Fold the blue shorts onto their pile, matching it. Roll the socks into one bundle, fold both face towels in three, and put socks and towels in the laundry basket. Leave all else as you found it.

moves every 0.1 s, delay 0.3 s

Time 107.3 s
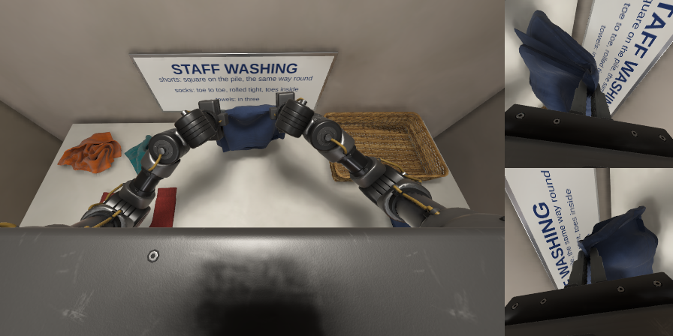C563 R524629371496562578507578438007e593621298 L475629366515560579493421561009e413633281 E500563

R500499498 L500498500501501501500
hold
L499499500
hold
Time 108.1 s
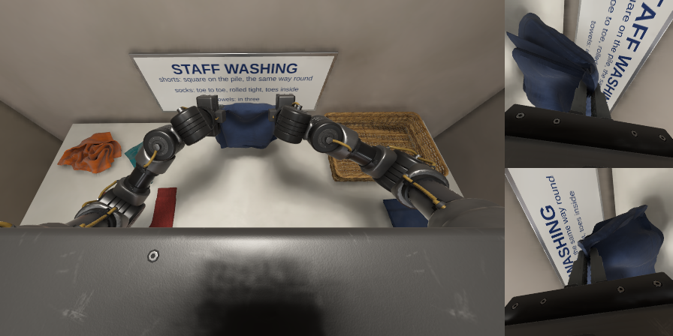C563 R524627369497558581502581442007e597615302 L475627368518557580499419558009e413632281 E500563

hold
hold
hold
hold
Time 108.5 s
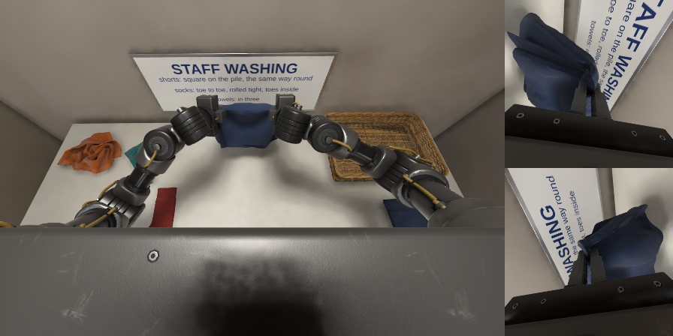C563 R524627369497559581502581442007e597616302 L475627368518557580499419558009e412632281 E500563

hold
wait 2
B496500500
B483500500
B467500500
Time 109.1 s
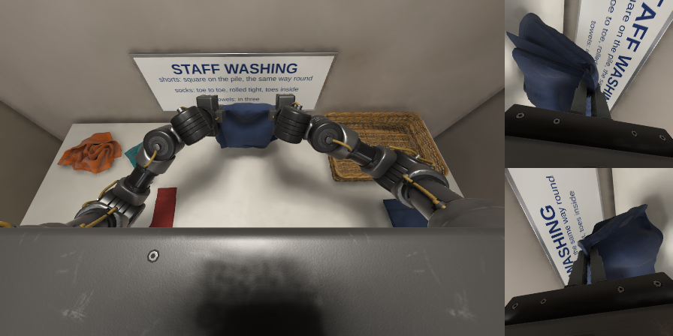C563 R524627369497559581502581442007e597616302 L475627368518557580499419558009e412632281 E500563

R500496494501501500500 B455500500
B454500499
B461500499
B476500500
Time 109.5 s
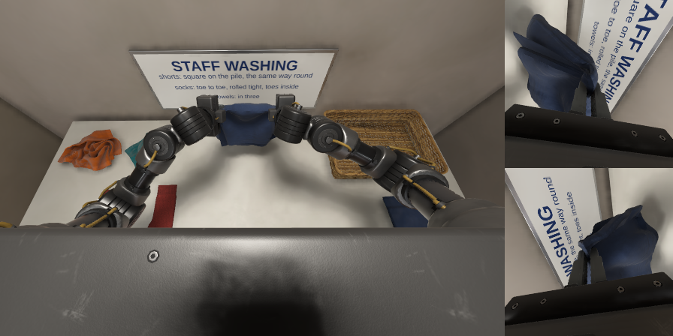C564 R524628368498559581502581441007e597615297 L475628367518558580499419559009e413632275 E500563

B491500502
L500505510 B498500507
B497500514
R500499498 B493500523
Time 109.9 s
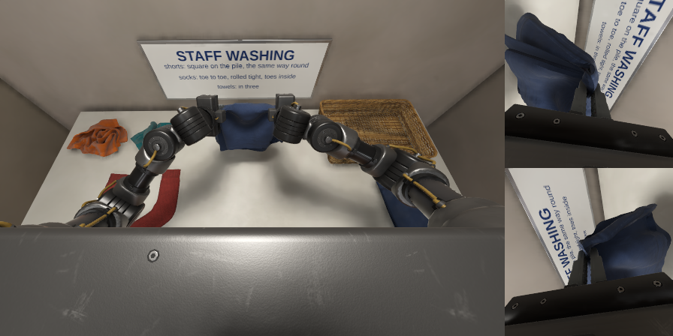C563 R524626370498558582501582442007e597615307 L475626369518556581499418557009e412632285 E500563

R498495492 L498495492 B490500531
B487500538
L498499499 B484499545
B482499551
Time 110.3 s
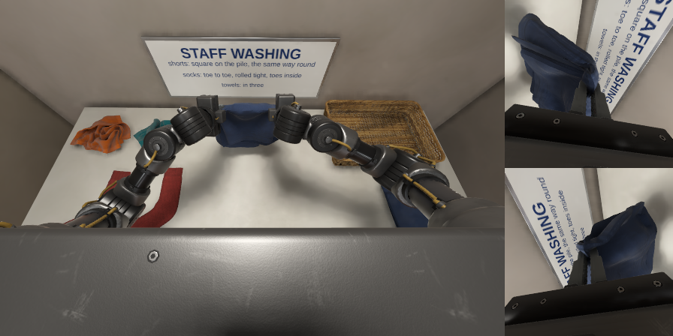C563 R524628369498559581501581441007e595615302 L475628368518557580499419558009e411632278 E500563

R500501502 B481499557
L499498498 B479499562
R499498497 B476499568
L498498497 B474498573
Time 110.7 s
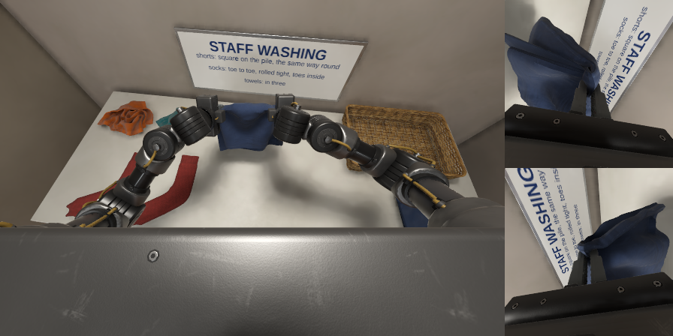C563 R523627369498559581501581441007e595615303 L475628368518557580499419558009e412632277 E500563

R499498498500499500500 B473498577
B473498579
L500500500500499500500 B471498582
B471498584
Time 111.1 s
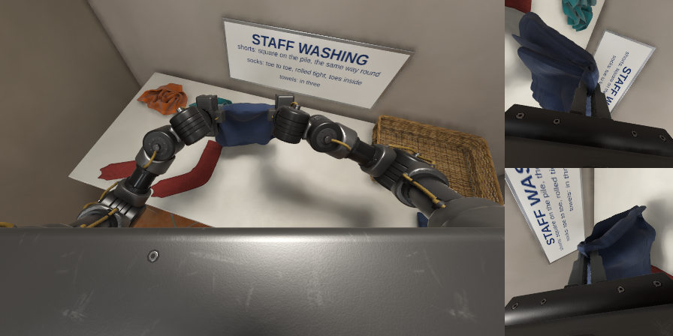C563 R523627369498558581501581442007e594615304 L474627368518557580499419558009e412633276 E500563

B470497586
B470497587
B469497587
L500498499 B470497584
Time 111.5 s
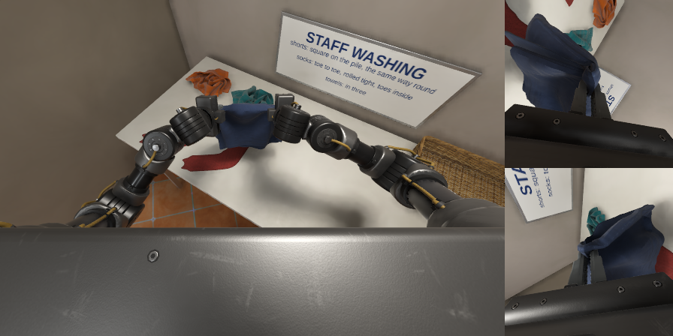C563 R523627369497559581502581441007e593616304 L474628368517557580499419558009e410632276 E500563

B471497583
B472497581
B473498577
B474498573
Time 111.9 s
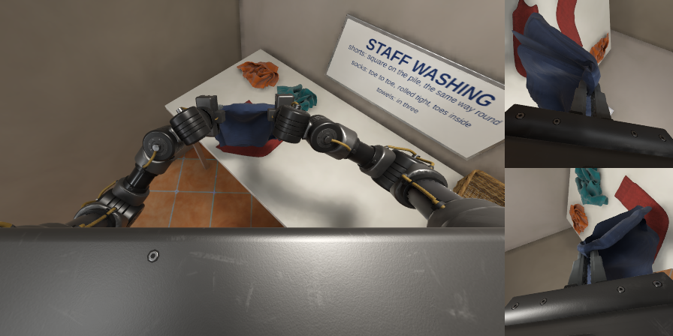C563 R523627369498559581502581441007e594616304 L474627368517557580498419558009e411632276 E500563

B475498571
B477498567
L501499500 B479498560
R502500500 B481498556
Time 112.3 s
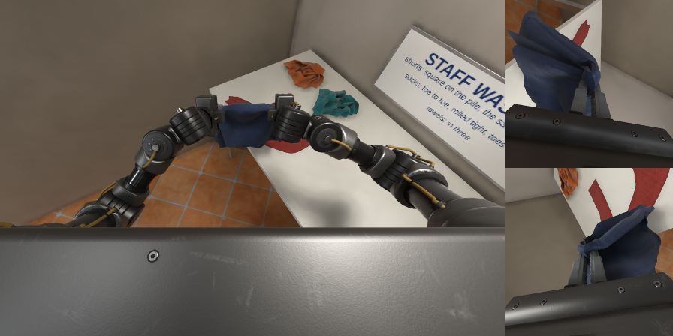C563 R523627369498559581502581441007e594616304 L474627368517557580499419558009e411632277 E500563

B483498548
B485499542
B488499535
L501499499 B491499528
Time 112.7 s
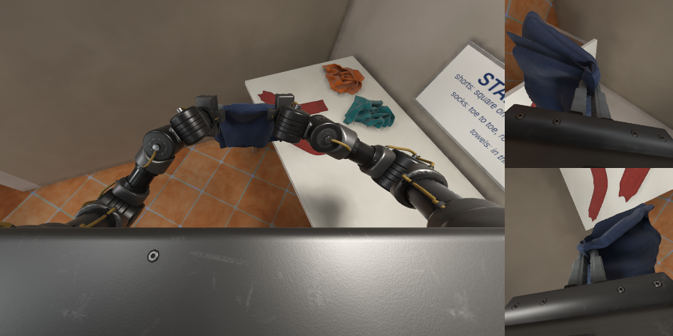C563 R523627369498559581502581441007e595616304 L474627368517557580499419558009e411632279 E500563

B493499522
R502500501 L501500501 B495499515
hold
B495499502
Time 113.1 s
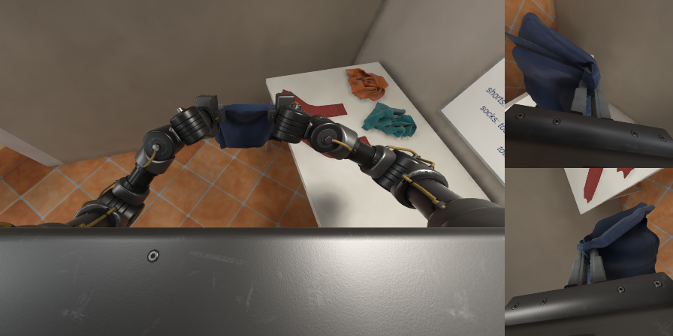C563 R523627369498559581502581441007e596616303 L475627368517557580499419558009e411632281 E500563

B487499501
B476499500
R499497495501501500500 B466499496
B457500493
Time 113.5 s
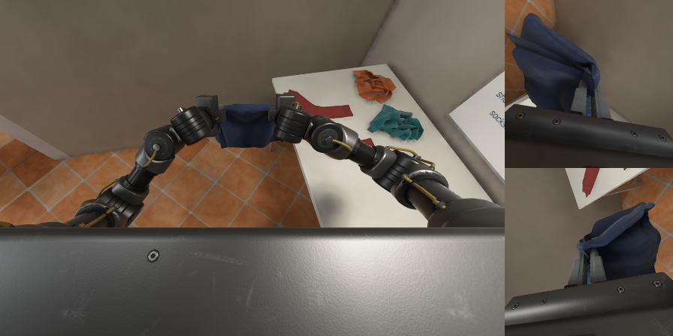C563 R524627369497559581502581441007e596616301 L475628368517557580499419558009e411632279 E500563

B449500492
B442500493
L501499500 B437501494
B433501494
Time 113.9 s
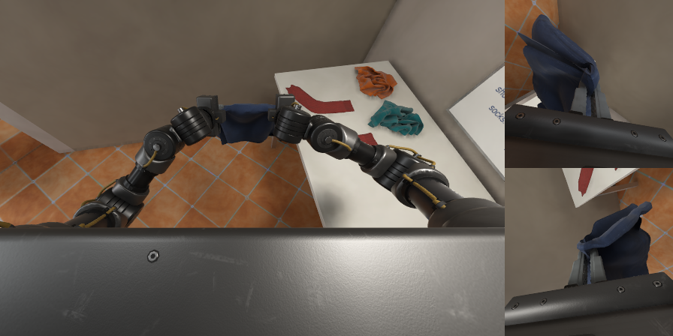C563 R524627369498558581501581442007e597615300 L475627368517557580498419558009e412632279 E500563

B430501495
B428501497
B428501497
B431501498
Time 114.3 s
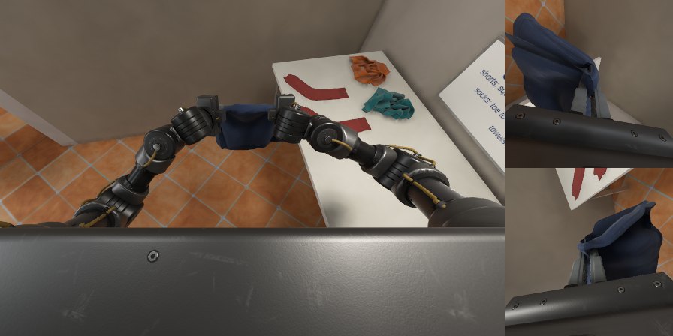C563 R524627369498558581501581442007e597615299 L475627368517557580499419558009e412631278 E500563

L500500501500501500500 B434501498
B439501499
B445501500
B453501500
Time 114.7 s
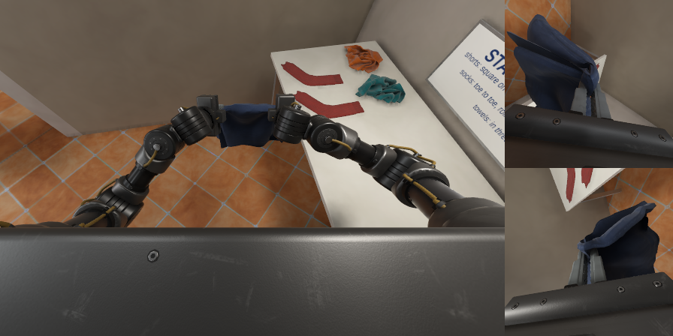C563 R524627369498558581501581442007e597615300 L475627368517557580499419558009e412632279 E500563

B461501501
B469501502
B480501502
B490501502
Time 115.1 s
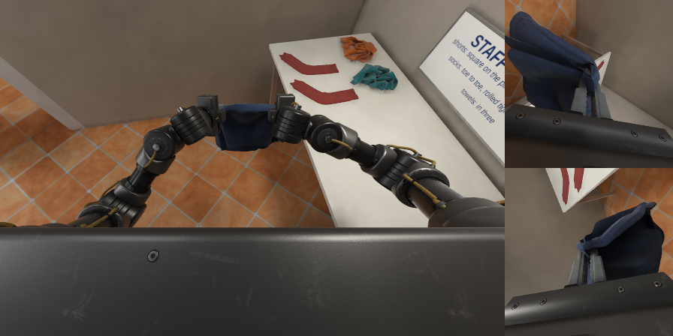C563 R524627370498558581501581442007e597615302 L475627368518557580499418558009e413633280 E500563

B498501500
B500501494
B500501486
B500501477
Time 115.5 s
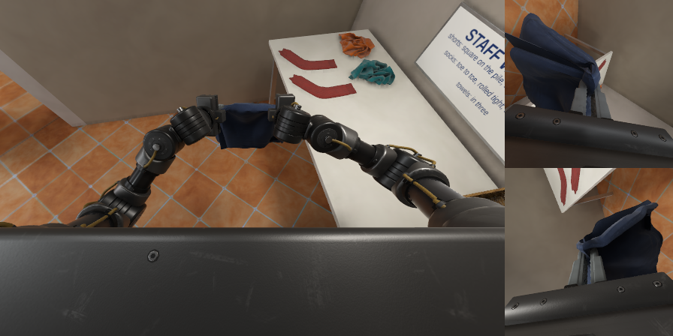C563 R524627370498558581501581442007e597615304 L475627368518557580499418558009e413633282 E500563

R502498497 B500501470
L502498498 B500501463
R502500500 B500501457
B500501451
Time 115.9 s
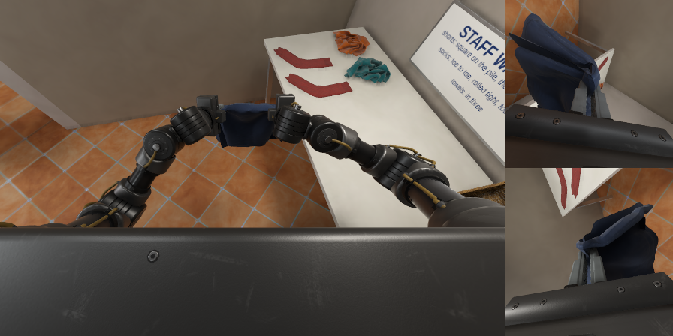C563 R524627369498558581501581442007e598615302 L475627368518557580499419558009e414633282 E500563

R501500500 B500501446
B500501440
B501501435
L501499499 B500501431
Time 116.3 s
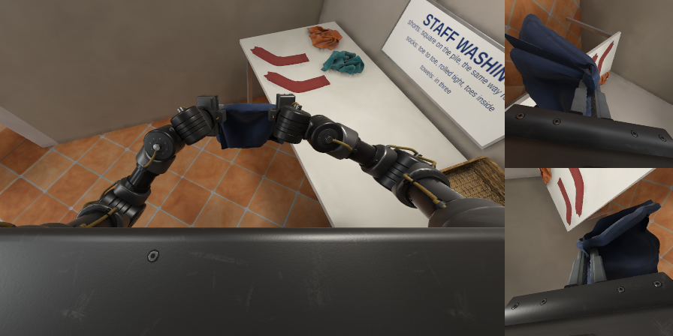C563 R524627369498558581501581442007e599615300 L475627368518557580499419558009e415632282 E500563

R501499500 L501499500 B500501427
B500501423
B501501418
R501499499 B501501416
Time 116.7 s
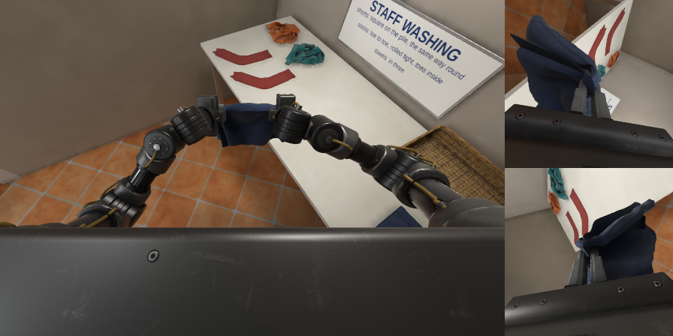C563 R524627369498558581501581442007e599615300 L475627368518557580499419558009e414632283 E500563

B501501415
B500501414
B500501413
R500499498 B500501412
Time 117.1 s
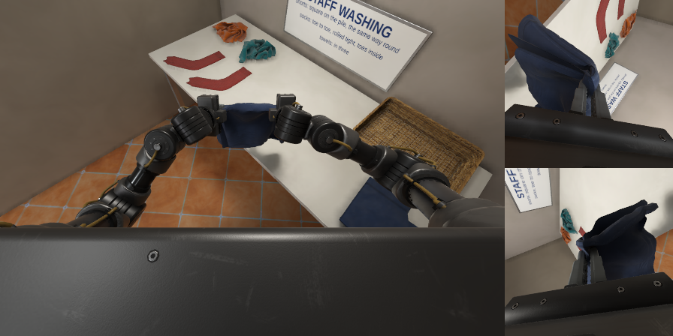C563 R524627369498558581501581442007e600615299 L475627368518557580499419558009e415632284 E500563

B501501412
B501501413
B501501415
B501501417
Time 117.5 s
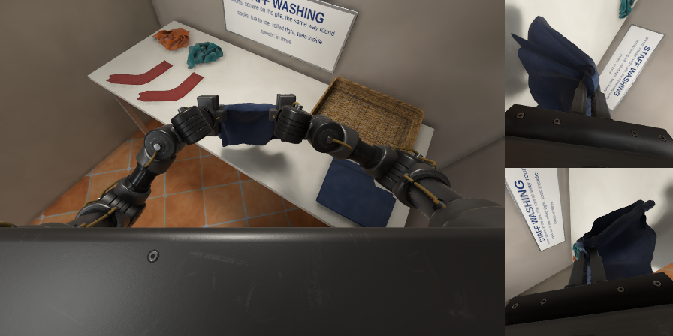C563 R524627369498558581501581442007e600615299 L475627368518557580499419558009e415632284 E500563

B501502420
B501502421
B501502425
B501502431
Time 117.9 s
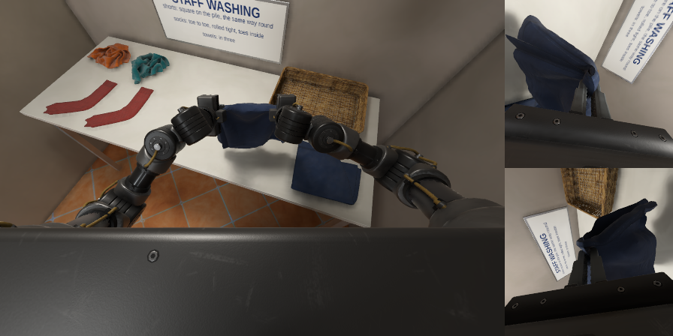C563 R524627369498558581501581442007e599615299 L475627368518557580499419558009e415632284 E500563

R499499500 B501502435
B501502440
B501502445
B501502451
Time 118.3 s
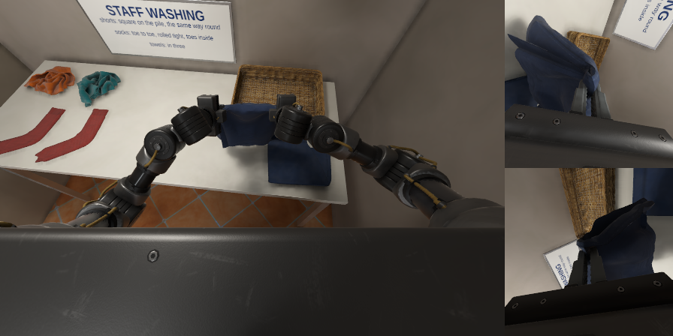C563 R524627369498558581501581442007e599615300 L475627368518557580499419558009e414632283 E500563

L499499499 B501502457
B501502464
R499500500 B501502470
L498500499 B501502477
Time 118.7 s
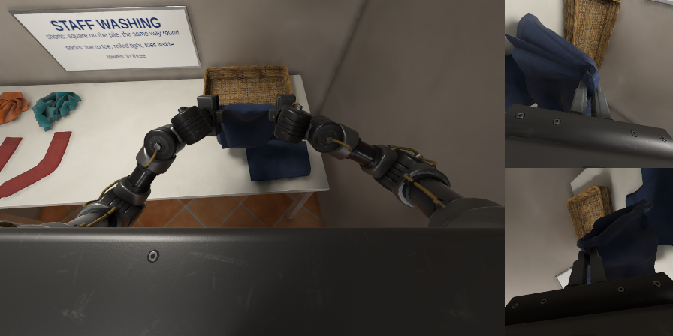C563 R524627369498558581501581442007e598615301 L475627368518557580499419558009e414632283 E500563

B501502484
R498499499 B500502491
hold
hold
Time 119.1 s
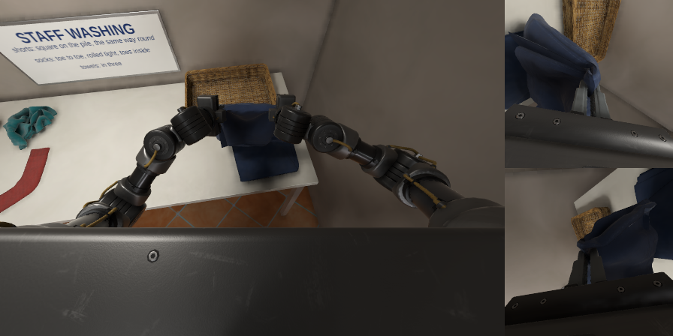C563 R524627369498558581501581442007e597615303 L475627368518557580499419558008e413632281 E500563

L499499499
hold
hold
hold
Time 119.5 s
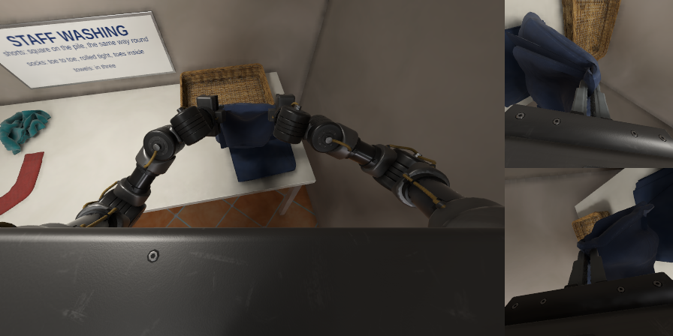C563 R524627369498558581501581442007e597615303 L475627368518557580499419558008e413633281 E500563

hold
B500500500
hold
hold
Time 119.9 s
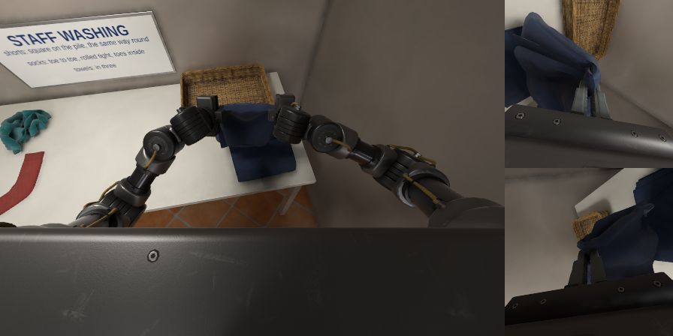C563 R524627369498558581501581442007e597615303 L475627368518557580499419558008e413633281 E500563

hold
hold
hold
hold
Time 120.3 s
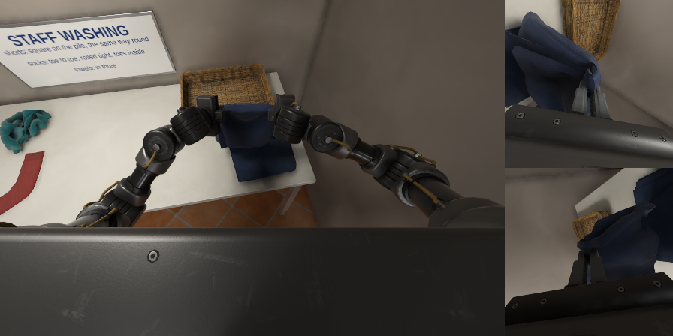C563 R524627369498558581501581442007e597615303 L475627368518557580499419558008e413633281 E500563

hold
hold
hold
hold
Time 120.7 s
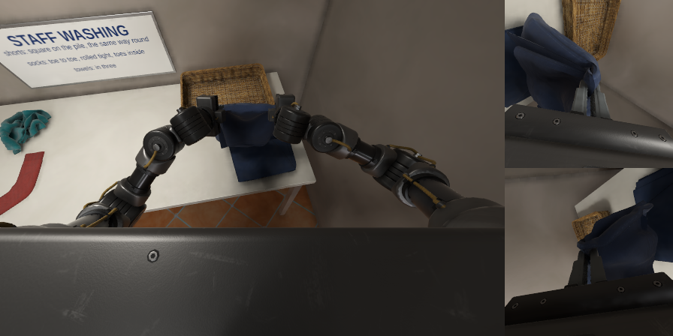C563 R524627369498558581501581442007e597615303 L475627368518557580499419558008e413633281 E500563

hold
hold
hold
hold
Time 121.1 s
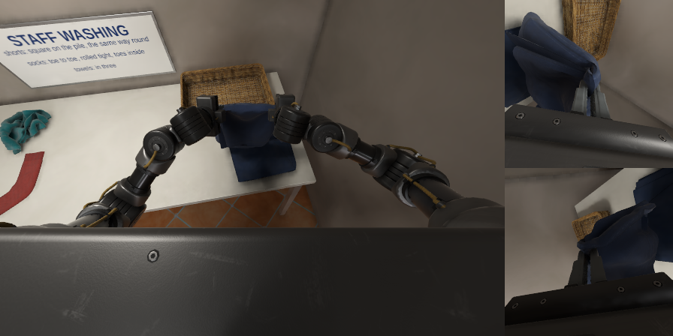C563 R524627369498558581501581442007e597615303 L475627368518557580499419558008e413633281 E500563

hold
hold
hold
hold
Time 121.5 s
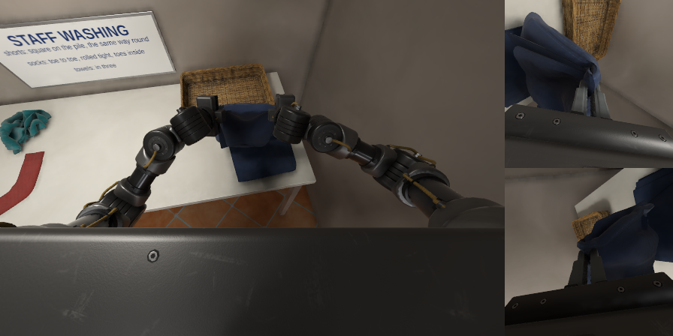C563 R524627369498558581501581442007e597615303 L475627368518557580499419558008e413633281 E500563

hold
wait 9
R500500515500498500500 L500500512500498500500
R500501531499496499500 L501500524499497499500
R501502541499495499500 L501501532499496499500
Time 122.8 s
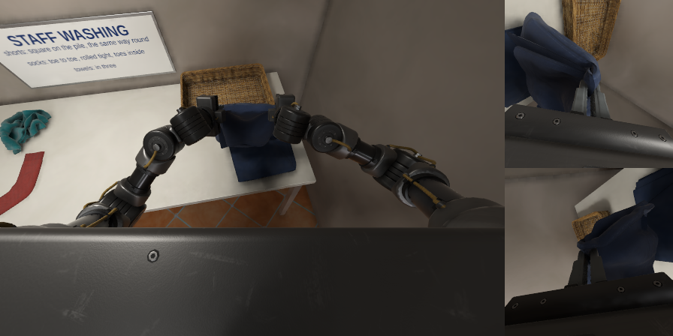C563 R524627369498558581501581442007e597615303 L475627368518557580499419558008e413633281 E500563

R501503541499495499500 L502503531499496498500
R502502538500496500500 L501502529500496499500
R501503535500496500500e481505501 L502502526500497498500
R501502533500496500500e482501504 L502503524499497499500
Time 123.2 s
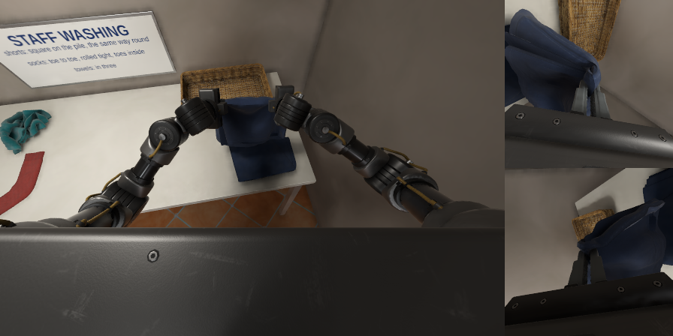C563 R524628382494560580506580441007e590619301 L475628378515558580495419559008e414629288 E500563

R501503531499496499500e484498507 L502504522499497499500
R502504529499497499500 L502504521499497499500
R502505527500497499500 L502505520500498499500
R501506524500497500500 L502506518500498499500
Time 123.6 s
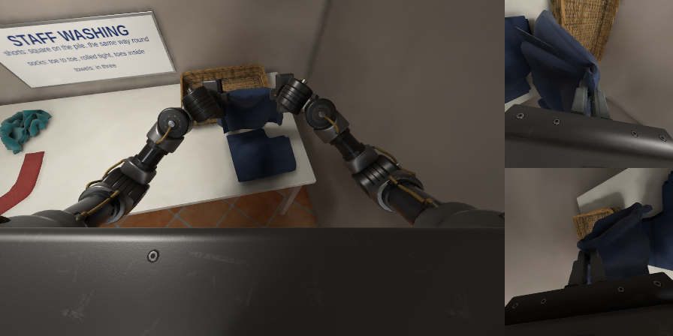C563 R524630396490561579509580440007e583620302 L476630388513559580491420560008e417625294 E500563

R501505521500497500500 L502505516500498499500
R500505518499497500500 L502505513500498499500
R501506517 L502506512500498499500
R501506515500498500500 L501507510500498499500
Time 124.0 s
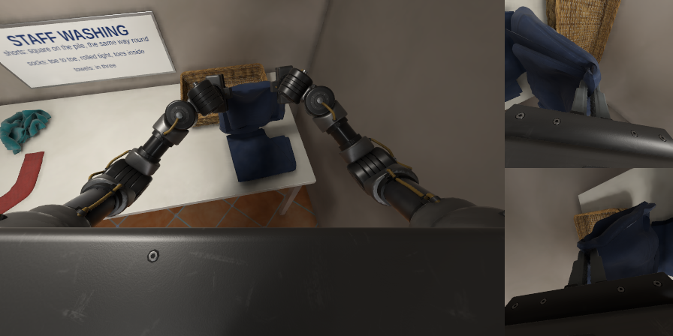C563 R524632405488561578512579440007e580617306 L477632395511559580488421560008e418622298 E500563

R501507513 L501507509
R501507510500498499500 L502507507500499499500
R501507507e500494505 L502507505
R501507505 L501507503500499500500
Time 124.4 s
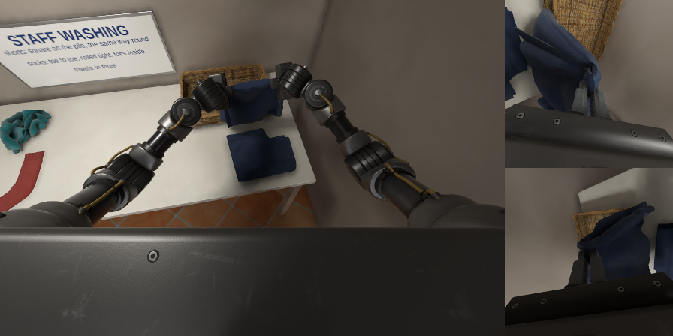C563 R525635412486562577514579440007e578615308 L477635400510559580485421560008e420620301 E500563

R501508503 L500507502
R501509500 L501509500
R501509498 L501509498
R501510496 L501510496
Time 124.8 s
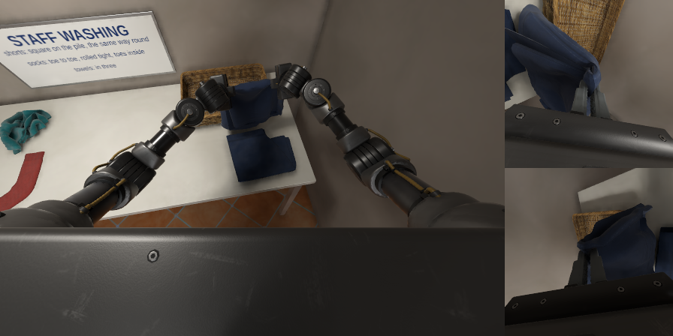C563 R525638414485562577516578440007e578613310 L478638402509559580485421560008e421620302 E500563

R502511494 L501511494
R502512493 L501513493
R502513492 L501513492
R502514491 L502514491
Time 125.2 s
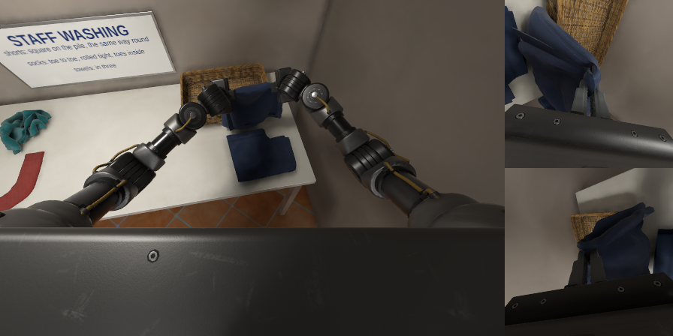C563 R525642413485562577516578440007e578615308 L478642401509559580485421560008e420620301 E500563

R502515490 L502514490
R502515489 L503515488
R503516487e509507491 L503516487499500499500
R504518484499500500500e511508490 L504518484
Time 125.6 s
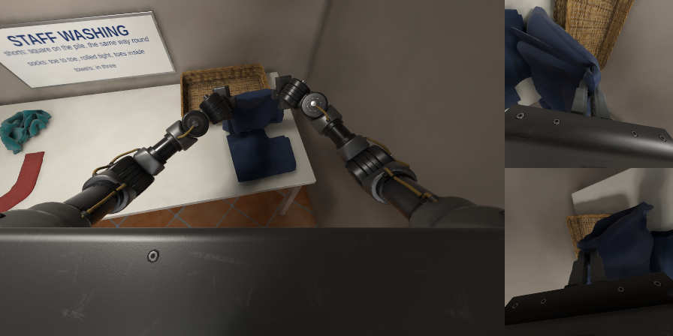C563 R526648410485562577516578440007e580618305 L479648398509559580485421560008e419622299 E500563

R505518481 L505519481
R505520478498500500500 L506520478499500500500
R506520477 L505520477498500500500
R506521475498500500500 L506521475498500500500
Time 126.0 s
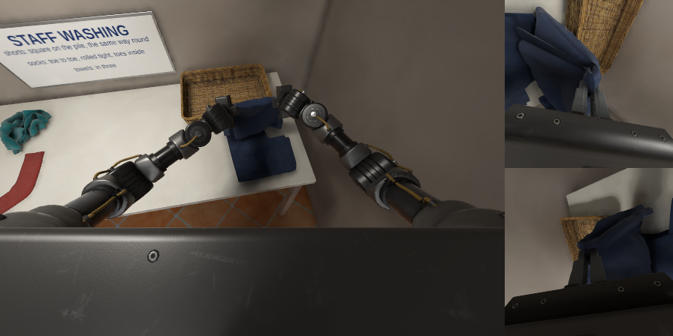C563 R528654404485563577516578439007e584621301 L480654392510560580484422561008e418624296 E500563

R506522474498500499500 L506522474498500500500
R507522474498500499500 L507522473
R506522474e514507483 L506521475499500499500
R507522475499500500500 L506521475
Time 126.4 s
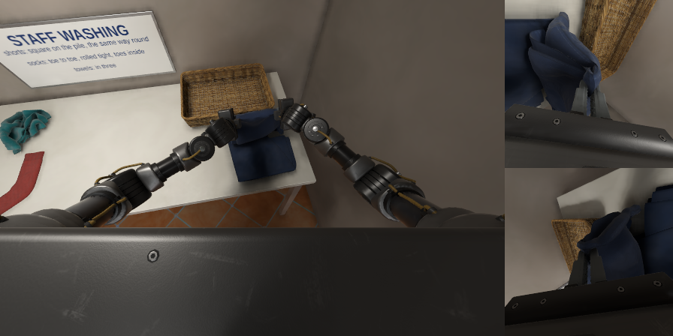C563 R530662395486565575516576437007e588626294 L483663383510562578484424563008e417627291 E500563

R506520476 L505520476499500500500
R506520476 L506520477
R506519477 L505520477
R506519477 L506520477
